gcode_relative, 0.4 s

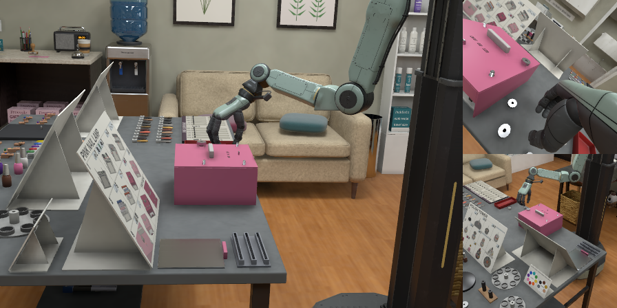R 530 -235 93, 1 1 -100, 98 18 1, 40, tips 19 26 148, 28 85 150, 5 85 150, -16 86 145. Base. Camera 698 1607 577, -10 -96 -27, -100 9 4

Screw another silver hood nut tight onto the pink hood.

G91 G1 X-30.6 Y-47.5 Z-35.5 A0.0 B-0.2 C8.6 S39.8
